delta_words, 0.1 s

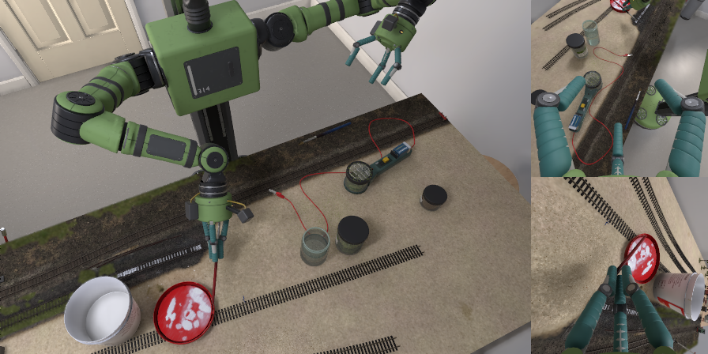R -147 804 325, -1 71 -71, -1 -71 -71, 9. L 227 616 705, -53 65 -55, -85 -43 31, 102. Camera 875, -3 83 56, 100 4 0

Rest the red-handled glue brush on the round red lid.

R left 36 down 2 near 52 ccw 11 close 2 L left 1 tipaway 0
